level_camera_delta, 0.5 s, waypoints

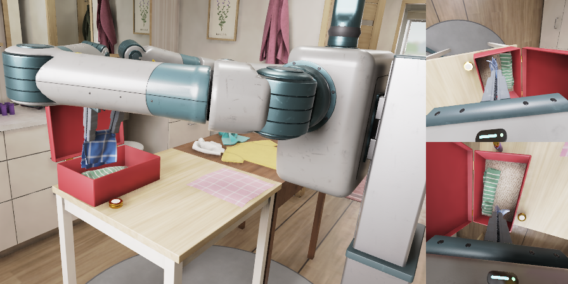R -310 309 1072, -25 96 8, 79 26 -55, 3. L -365 316 997, -16 96 23, -79 -26 56, 3. Base. Camera 534, 2 30 95, 100 -7 0

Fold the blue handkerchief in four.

R448530538507500510497 L448529540507500510497 B500500500
